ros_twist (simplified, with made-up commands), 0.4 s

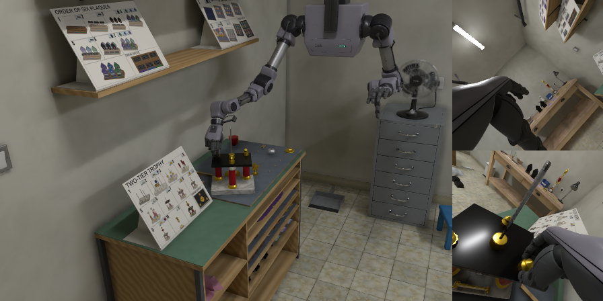R 597 -402 180, -1 0 -100, 98 19 -1, 20, tips 14 28 124, 22 63 125, 5 64 125, -11 40 65, -27 38 59. L 420 286 427, 76 4 -65, -65 20 -73, 96, tips 15 12 123, 26 -105 124, 5 -106 125, -16 -106 122, -40 -102 103. Base. Camera 2245 535 975, -81 -44 -38, -46 89 -4

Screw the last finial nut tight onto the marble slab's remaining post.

right_twist: {linear: {x: 0.004, y: -0.001, z: 0.002}, angular: {x: 0.00, y: -0.01, z: -1.96}}
right_gripper: {position: 0.003}
right_thumb: {thumb_x: 0.005, thumb_y: 0.035, thumb_z: -0.019}
right_index: {index_x: -0.001, index_y: -0.023, index_z: -0.008}
right_middle: {middle_x: 0.000, middle_y: -0.019, middle_z: -0.010}
right_ring: {ring_x: 0.000, ring_y: 0.000, ring_z: -0.007}
right_little: {little_x: 0.000, little_y: -0.001, little_z: -0.006}
left_twist: {linear: {x: 0.000, y: 0.000, z: 0.000}, angular: {x: 0.00, y: 0.00, z: 0.00}}
left_gripper: {position: 0.096}
left_thumb: {thumb_x: 0.000, thumb_y: 0.000, thumb_z: 0.000}
left_index: {index_x: 0.000, index_y: 0.000, index_z: 0.000}
left_middle: {middle_x: 0.000, middle_y: 0.000, middle_z: 0.000}
left_ring: {ring_x: 0.000, ring_y: 0.000, ring_z: 0.000}
left_little: {little_x: 0.000, little_y: 0.000, little_z: 0.000}
cmd_vel: {linear: {x: 0.000, y: 0.000}, angular: {z: 0.000}}
